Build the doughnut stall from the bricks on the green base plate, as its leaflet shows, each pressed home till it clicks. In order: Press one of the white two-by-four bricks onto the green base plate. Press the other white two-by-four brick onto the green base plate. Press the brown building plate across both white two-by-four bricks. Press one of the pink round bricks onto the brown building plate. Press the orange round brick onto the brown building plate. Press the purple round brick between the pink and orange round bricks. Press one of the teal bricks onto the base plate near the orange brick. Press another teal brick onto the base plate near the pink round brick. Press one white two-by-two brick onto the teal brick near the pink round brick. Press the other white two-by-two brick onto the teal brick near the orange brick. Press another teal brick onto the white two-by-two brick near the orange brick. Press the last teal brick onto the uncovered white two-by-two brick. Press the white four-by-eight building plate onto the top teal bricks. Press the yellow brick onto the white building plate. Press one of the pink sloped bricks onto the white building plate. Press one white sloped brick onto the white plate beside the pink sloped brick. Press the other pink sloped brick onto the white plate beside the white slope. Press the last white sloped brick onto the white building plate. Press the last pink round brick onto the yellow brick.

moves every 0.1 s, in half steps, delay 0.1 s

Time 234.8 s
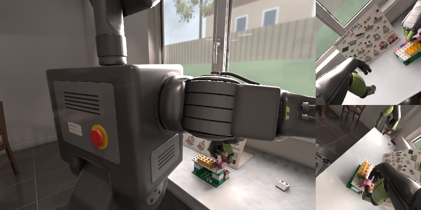C513 R558593399500600500438500578007t517530607i518561608m506543574r490541566l479539560e600527313 L505570439500600500419500441040t515481625i524426626m506426625r490460566l479461559e415530456

R499500498t500503500i500495500
R499502498t501504500i501495500
R499506498i501495500e501496502
R499512496498500501500t500503500i501495500
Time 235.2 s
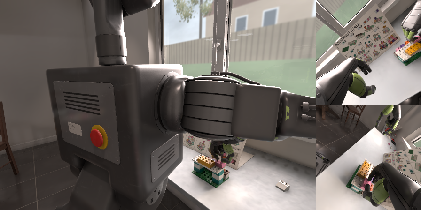C513 R558593399500600500438500578001t518534607i519556608m506543574r490541566l479539560e600527313 L505570439500600500419500441040t515481625i524426626m506426625r490460566l479461559e415530456

R500518497497500500500t500503500i501495500
R502522496494500500500t500503500i500497500
R506526495t500503501
R506528495494500500500
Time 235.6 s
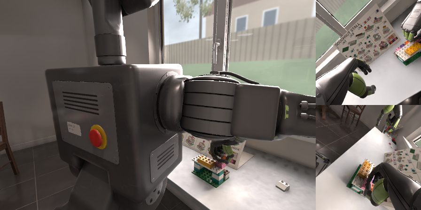C513 R558595399500600498438501578000t518538605i520550606m506543574r490541566l479539560e600527314 L505570439500600500419500441040t515481625i524426626m506426625r490460566l479461559e415530456

R505528493t500502502
hold
hold
R502512496502500499500
R499496498504500499500t500498501i499503503
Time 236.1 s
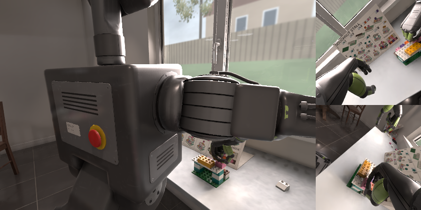C513 R558595400500600498438502578000t518538605i520550605m506543574r490541566l479539560e600527315 L505570439500600500419500441040t515481625i524426626m506426625r490460566l479461559e416530456

R499488498t500497501i499505502 L501498502
R499480498t500495500i499508501
R499468498502502499500t500495500i499509500
R500460497500506500500
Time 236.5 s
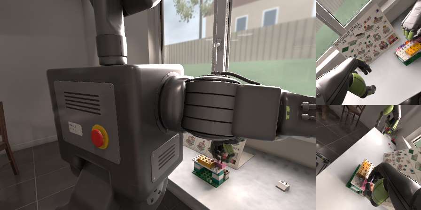C513 R559592400500600499438501578000t518535606i519556608m506543574r490541566l479539560e600526313 L506570440500600500419500441040t515481625i524426626m506426625r490460566l479461559e415530456

R507466496500518500500t500492501i499510500
R516480494500530500500
R520492493500536500500
R523496493500538500500t500498500
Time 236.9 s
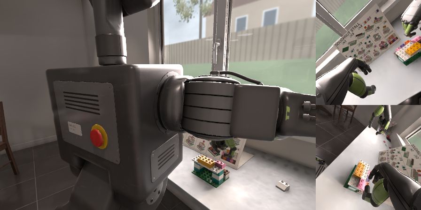C513 R561586399500600499451501587013t517527607i518567608m506543574r490541566l479539560e600524309 L505570440500600500419500441040t515481625i524426626m506426625r490460566l479461559e415530456

R520500493500538500500
R520502493500538500500
R520504493500538500500
R522504492500538500500e498496488
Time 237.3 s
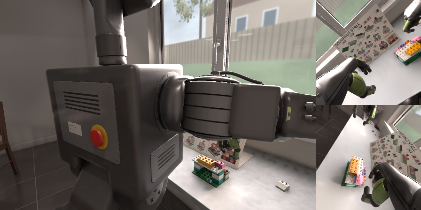C513 R566587398500600499475501597014t518526607i518568608m506543574r490541566l479539560e600524305 L505570440500600500419500441040t515481625i524426626m506426625r490460566l479461559e415530456

R522504492499538498500
R520504493499540498500
R520506493500540500500
R520506493500538500500
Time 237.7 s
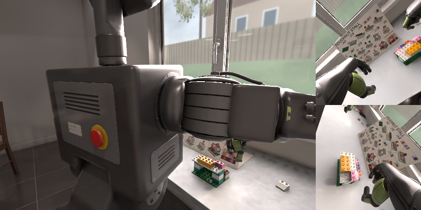C513 R571588396500600499508501600014t518526607i518568608m506543574r490541566l479539560e599525303 L505570440500600500419500441040t515481625i524426626m506426625r490460566l479461559e415530456

R520504493500538500500
R520504493500538500500
R520506493500538500500
R519506492500538500500
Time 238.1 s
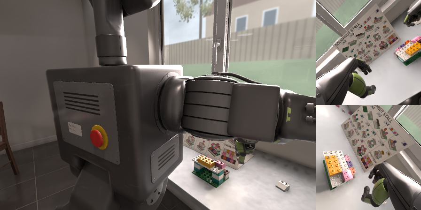C513 R576589395499600499532501595014t518526607i518568608m506543574r490541566l479539560e599526303 L505570440500600500419500441040t515481625i524426626m506426625r490460566l479461559e415530456

R520504493500538500500
R520504493500538500500
R520506493499538498500
R520504493499538498500
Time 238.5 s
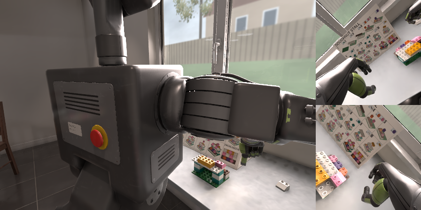C513 R581591394498600500558501582014t518526607i518568608m506543574r490541566l479539560e599528304 L505570440500600500419500441040t515481625i524426626m506426625r490460566l479461559e415530456

R520504493500540500500
R520504493500538500500e501506520
R519504492500538500500e501504523
R520504493500538500500e501506523
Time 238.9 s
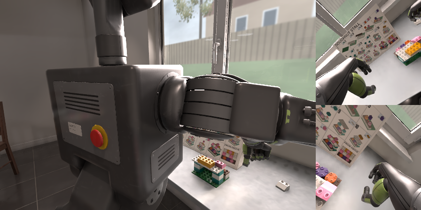C513 R585593393498600500579502561014t518526607i518568608m506543574r490541566l479539560e599530308 L505570440500600500419500441040t515481625i524426626m506426625r490460566l479461559e415530456

R520504493500538500500e501506523
R520504493499538498500
R520504493499538498500
R519504494500538500500
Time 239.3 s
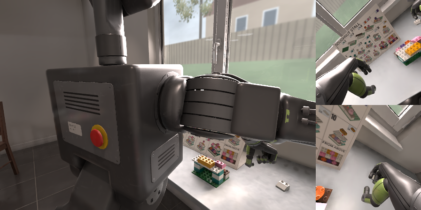C513 R591594391498600500595502533014t518526607i518568608m506543574r490541566l479539560e599532314 L505570440500600500419500441040t515481625i524426626m506426625r490460566l479461559e415530456

R519504494500538500500
R520504493499538498500
R522504495500538497500
R520504496502538499500
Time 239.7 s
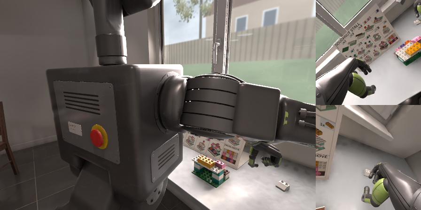C513 R596595390498600501600502504014t518526607i518568608m506543574r490541566l479539560e599534318 L505570440500600500419500441040t515481625i524426626m506426625r490460566l479461559e415530456

R520504496500538500500
R522504495500538500500
R520504496500538500500
R521504498499538498500e498504525
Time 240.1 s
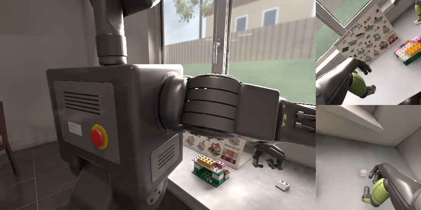C513 R600597389499600502598501479014t518526607i518568608m506543574r490541566l479539560e598536321 L505570440500600500419500441040t515481625i524426626m506426625r490460566l479461559e415530456

R521504498499538498500
R523502496499538498500
R521504498500538500500
R521504498500538500500
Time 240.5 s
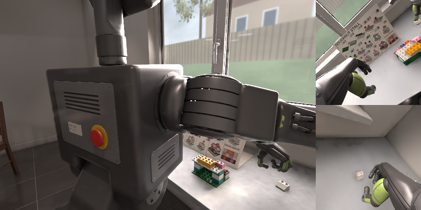C513 R605598389500600501587501451014t518526607i518568608m506543574r490541566l479539560e598538327 L505570440500600500419500441040t515481625i524426626m506426625r490460566l479461559e415530456

R521506498499538498500
R524506498499538498500
R523508499499538498500
R523510499500538500500
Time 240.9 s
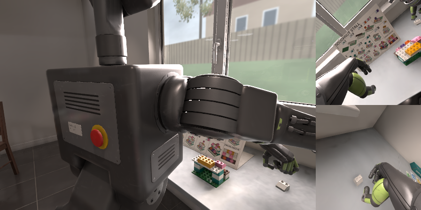C513 R612600389500600500567500426014t518526607i518568608m506543574r490541566l479539560e596541333 L505570440500600500419500441040t515481625i524426626m506426625r490460566l479461559e415530456

R523514499500538500500
R523516499499536498500e490504529
R519520497499530498500
R514520498500524500500
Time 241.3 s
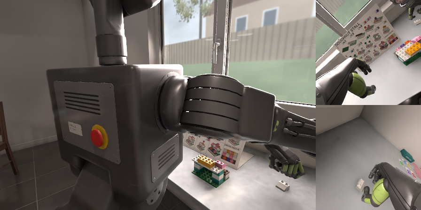C513 R617604389500600499544499410014t518526607i518568608m506543574r490541566l479539560e594542339 L505570440500600500419500441040t515481625i524426626m506426625r490460566l479461559e415530456

R507516499500514500500
R502510499
R499504498
hold
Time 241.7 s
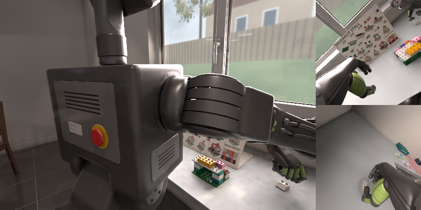C513 R618607389500600499536499407014t518526607i518568608m506543574r490541566l479539560e593544340 L505570440500600500419500441040t515481625i524426626m506426625r490460566l479461559e415530456

hold
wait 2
R494508500
R493520501503500500500
R493520501
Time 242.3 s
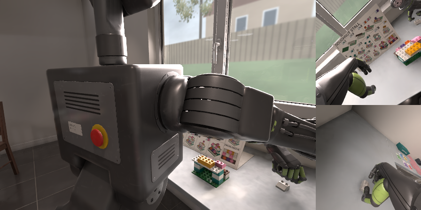C513 R618609389500600500536500407014t518526607i518568608m506543574r490541566l479539560e592545341 L505570440500600500419500441040t515481625i524426626m506426625r490460566l479461559e415530456

R497514500
R499510498
R499506498
hold
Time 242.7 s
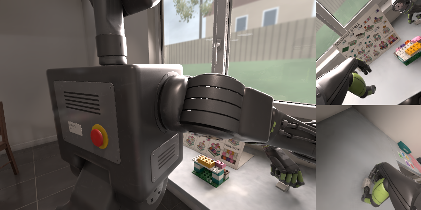C513 R617613389500600500536501407014t518526607i518568608m506543574r490541566l479539560e592546341 L505570440500600500419500441040t515481625i524426626m506426625r490460566l479461559e415530456

hold
R499498498t500505500i500495500
hold
Ri500495500
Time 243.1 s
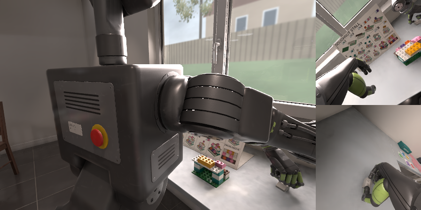C513 R617613389500600501536501407010t517529607i517565608m506543574r490541566l479539560e592546341 L505570440500600500419500441040t515481625i524426626m506426625r490460566l479461559e415530456

Rt500500499i500499499
Rt500502498i501497498m500500499r500500499l500500499
R499500498t500503498m500500497r500500497l500500497
Rt500504498i500496499
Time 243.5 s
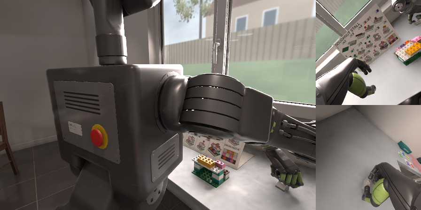C513 R617613389500600501536501407011t517528606i518564607m506543574r490541565l479539559e592546341 L505570440500600500419500441040t515481625i524426626m506426625r490460566l479461559e415530456

Rt500505498i500495499m500500497r500500497
R499498498t501506498m500500497r500500497l501501498
Ri501494498m500500497l501501498
Rm500500497r500500497l501501498
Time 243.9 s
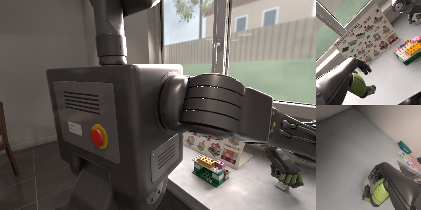C513 R617613389500600500536500407010t517529607i518564608m506543569r490541561l479540555e592546341 L505570440500600500419500441040t515481625i524426626m506426625r490460566l479461559e415530456

Rt501504498i501496498m500500497r500500497l500501498
Rt500503499i500497499m500500497l500500498
Rm500501498r500501499l500501499
Rm500501500
R499498498
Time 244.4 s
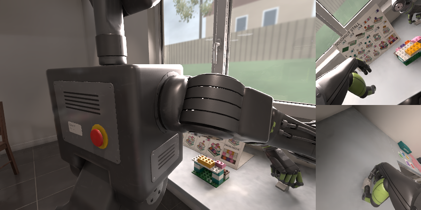C513 R617613389500600501536501407011t517529607i518564608m506544565r490541559l479541553e592546341 L505570440500600500419500441040t515481625i524426626m506426625r490460566l479461559e415530456

R499494498t500504498
R499492498m500500499r499501499
R497486500i501496498l500500499
R497480500
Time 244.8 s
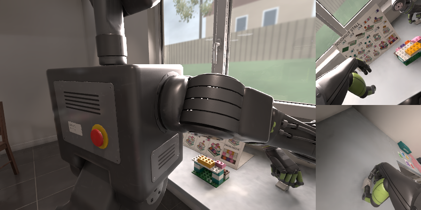C513 R617612389500600500536501407011t517529607i517565608m506544566r490542558l479541553e592546341 L505570440500600500419500441040t515481625i524426626m506426625r490460566l479461559e415530456

R496472498500496500500
R493468498501490502500t500503499i500496499
R486470499503478500500m500500501r500500501l500500501
R480474498503470500500
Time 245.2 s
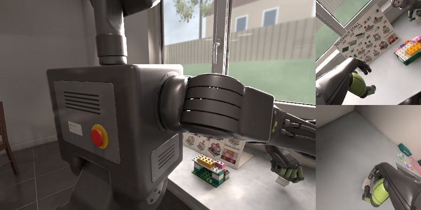C513 R616606389499600501541502409011t517529607i517565608m506544565r490542558l478541552e593544339 L505570440500600500419500441040t515481625i524426626m506426625r490460566l479461559e415530456

R479480500503464500500t501503499
R479482500503464500500t501504498i501496498e511484475
R477486498501462502500e511484475
R477488501501462502500e509486477
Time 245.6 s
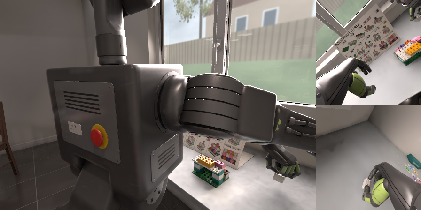C513 R612602389499600503564503423011t518529607i518564608m506544566r490542559l478541553e595542333 L505570440500600500419500441040t515481625i524426626m506426625r490460566l479461559e415530456

R477490501503462503500
R477488501503462503500
R477488501501462502500
R477488501501462502500
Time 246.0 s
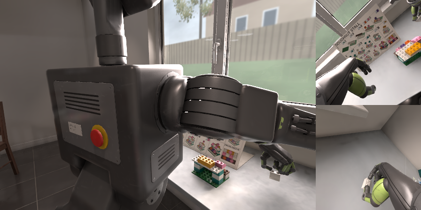C513 R607600389496600504585505448011t518529607i518564608m506544566r490542559l478541553e597539326 L505570440500600500419500441040t515481625i524426626m506426625r490460566l479461559e415530456

R476490502501462502500
R476490502501462502500
R479490502501462502500
R477490504501464502500
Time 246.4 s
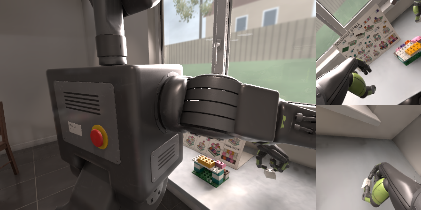C513 R602599390494600503596506471011t518529607i518564608m506544566r490542559l478541553e598537322 L505570440500600500419500441040t515481625i524426626m506426625r490460566l479461559e415530456

R477490504501464502500
R475490505501462502500
R475490505501462502500e503486485
R475490505501462502500e503484485
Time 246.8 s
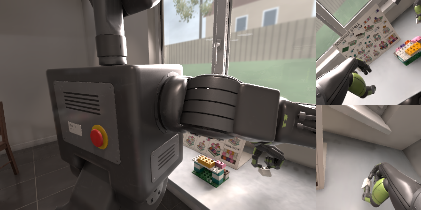C513 R597597391492600502600507503011t518529607i518564608m506544566r490542559l478541553e599535317 L505570440500600500419500441040t515481625i524426626m506426625r490460566l479461559e415530456

R477490507502462499500
R475490508502462499500
R474490509500462500500
R475490508501462502500
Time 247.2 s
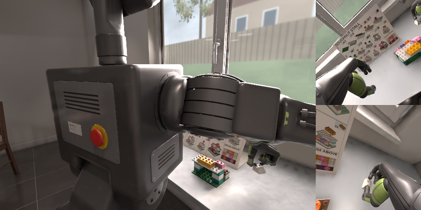C513 R592595393493600500596507528011t518529607i518564608m506544566r490542559l478541553e599533315 L505570440500600500419500441040t515481625i524426626m506426625r490460566l479461559e415530456

R475490508501462502500
R474488509500462500500
R474488509502462499500
R474490509502462499500
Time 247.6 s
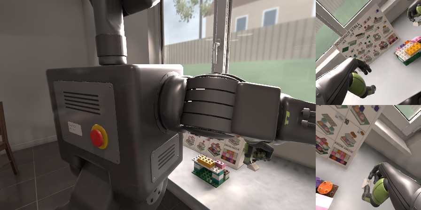C513 R587593395493600498584507554011t518529607i518564608m506544566r490542559l478541553e599531312 L505570440500600500419500441040t515481625i524426626m506426625r490460566l479461559e415530456

R474490509502462499500
R474488509500462500500
R472488508500462500500e502486496
R472488510503462500500
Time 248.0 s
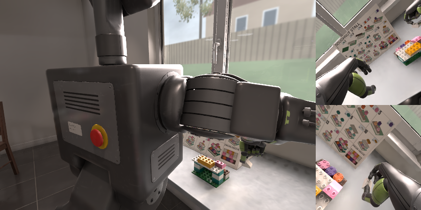C513 R581591397494600497562506578011t518529607i518564608m506544566r490542559l478541553e599529309 L505570440500600500419500441040t515481625i524426626m506426625r490460566l479461559e415530456

R472488510503462500500
R472488508502462499500
R472488508502464499500
R471490509502464499500
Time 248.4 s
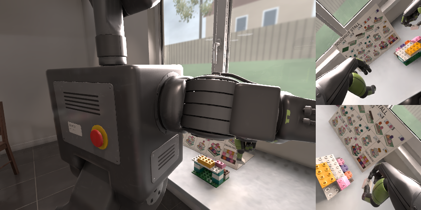C513 R576589399496600497540505591011t518529607i518564608m506544566r490542559l478541553e600528308 L505570440500600500419500441040t515481625i524426626m506426625r490460566l479461559e415530456

R471488509502462499500
R471488509503462500500
R471488509503462500500
R471488509502462499500
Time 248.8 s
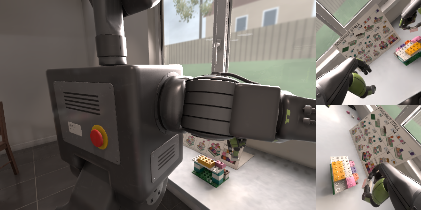C513 R569587401498600497510503600011t518529607i518564608m506544566r490542559l478541553e600527309 L505570440500600500419500441040t515481625i524426626m506426625r490460566l479461559e415530456

R472488508502462499500
R471488509503462500500
R470490507501462502500
R470490507502462499500e502490521
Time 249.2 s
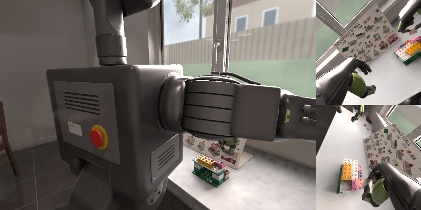C513 R563585403499600498481502598011t518529607i518564608m506544566r490542559l478541553e600526312 L505570440500600500419500441040t515481625i524426626m506426625r490460566l479461559e415530456

R471490509502462499500
R470492507503462500500
R471496506503462500500
R471500506503462500500
